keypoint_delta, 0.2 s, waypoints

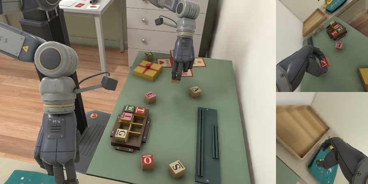R -143 454 278, 0 100 0, 2 0 -100, 42, tips 15 18 125, 23 76 126, 6 75 125, -10 40 66, -21 39 59. L 146 531 737, -1 100 0, 15 0 99, 31, tips 15 -23 124, 24 -69 125, 6 -69 125, -10 -41 60, -21 -40 54. Base. Camera 626, 0 65 76, 100 1 0

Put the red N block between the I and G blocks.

R500500500500500495500500504t500500500m500500500r500500500l500500500 L484486481489499486505499514t500494499i499502499m500503499r500500499l500500500 B500500500
